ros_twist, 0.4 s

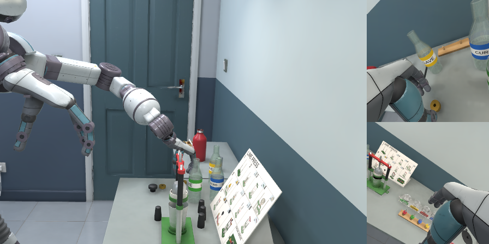R 432 -542 444, 0 0 -100, 100 0 0, 119, tips 21 -14 152, 30 130 154, 6 130 155. L 778 252 64, -1 0 -100, -87 -49 1, 47, tips 21 -24 153, 30 -92 154, 6 -92 154. Base. Camera 658 -1318 702, 7 97 -25, 100 -6 4

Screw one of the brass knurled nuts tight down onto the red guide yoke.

right_twist: {linear: {x: 0.000, y: 0.000, z: 0.000}, angular: {x: 0.00, y: 0.00, z: 0.00}}
right_gripper: {position: 0.119}
right_thumb: {thumb_x: 0.000, thumb_y: 0.000, thumb_z: 0.000}
right_index: {index_x: 0.000, index_y: 0.000, index_z: 0.000}
right_middle: {middle_x: 0.000, middle_y: 0.000, middle_z: 0.000}
left_twist: {linear: {x: -0.001, y: -0.001, z: -0.031}, angular: {x: 0.01, y: 0.00, z: 0.03}}
left_gripper: {position: 0.047}
left_thumb: {thumb_x: 0.000, thumb_y: 0.000, thumb_z: 0.000}
left_index: {index_x: 0.000, index_y: 0.000, index_z: 0.000}
left_middle: {middle_x: 0.000, middle_y: 0.000, middle_z: 0.000}
cmd_vel: {linear: {x: 0.000, y: 0.000}, angular: {z: 0.000}}
